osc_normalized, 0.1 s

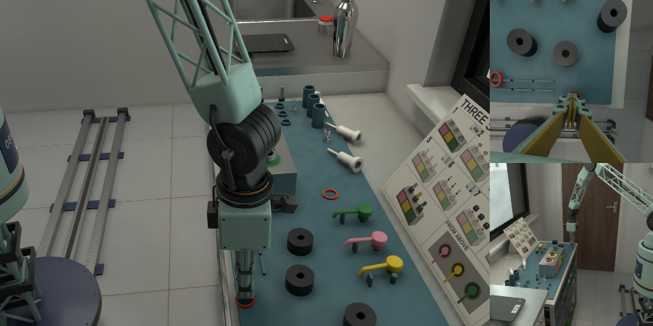R 585 -572 35, 0 0 -100, -31 -95 0, 0. Base. Camera 413 -1088 716, 26 77 -58, 95 -31 0

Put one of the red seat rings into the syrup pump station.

[-0.004, -0.012, 0.038, 0.000, 0.000, -0.016, 0.55, 0.000, 0.000, 0.000]
